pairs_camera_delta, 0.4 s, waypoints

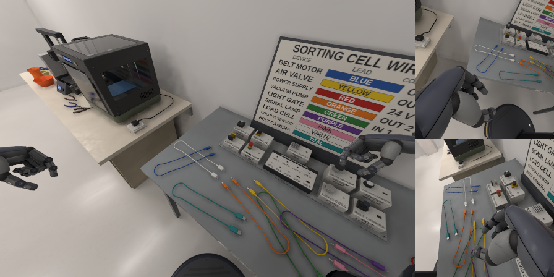R 398 76 406, -62 77 16, -39 -48 78, 15, tips 15 26 124, 15 68 126, 6 43 74, -10 40 66, -21 39 60. L -425 103 381, 66 73 20, -31 50 -81, 16, tips 15 -25 124, 15 -68 125, 6 -44 75, -10 -40 66, -22 -39 60. Base. Head -3 46. Camera 1424, 0 -69 -72

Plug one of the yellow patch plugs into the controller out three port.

R: position x=+0 y=+2 z=-4 rotation rx=+0.3 ry=+0.0 rz=+0.1 grip=-1 thumb thumb_x=+0 thumb_y=+0 thumb_z=+1 index index_x=+1 index_y=+0 index_z=+0 middle middle_x=+0 middle_y=+0 middle_z=+0 ring ring_x=+0 ring_y=+0 ring_z=+1 little little_x=+1 little_y=+0 little_z=+0 | L: position x=+0 y=+2 z=-4 rotation rx=+0.3 ry=+0.0 rz=-0.1 grip=+1 thumb thumb_x=+0 thumb_y=+1 thumb_z=+0 index index_x=+0 index_y=+0 index_z=+0 middle middle_x=+0 middle_y=+0 middle_z=+0 ring ring_x=+0 ring_y=+0 ring_z=+0 little little_x=+0 little_y=-1 little_z=+0 | base forward=+2 left=+0 turn_left=-4.8
